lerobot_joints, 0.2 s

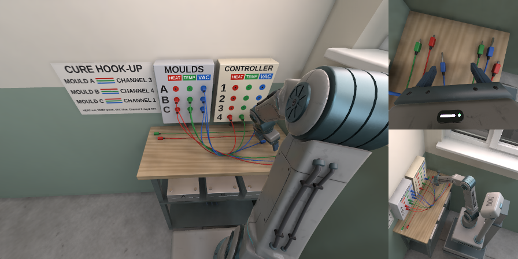R joints 32 12 14 119 -44 39 86, 475 -236 40, 16 -47 -87, -95 -32 0, 85. Torso joints 319. Base. Camera 8 145 539, 76 -4 -65, -6 -100 0
{"j1.pos": 31.9, "j2.pos": 11.7, "j3.pos": 14.3, "j4.pos": 119.5, "j5.pos": -44.5, "j6.pos": 39.1, "j7.pos": 85.6, "grip.pos": 77, "t1.pos": 319.1, "forward.pos": 0.0, "left.pos": 0.0, "turn_left.pos": 0.0}

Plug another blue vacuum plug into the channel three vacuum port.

{"j1.pos": 31.3, "j2.pos": 13.3, "j3.pos": 13.3, "j4.pos": 120.4, "j5.pos": -47.0, "j6.pos": 37.2, "j7.pos": 88.2, "grip.pos": 77, "t1.pos": 319.1, "forward.pos": 0.0, "left.pos": 0.0, "turn_left.pos": 0.0}
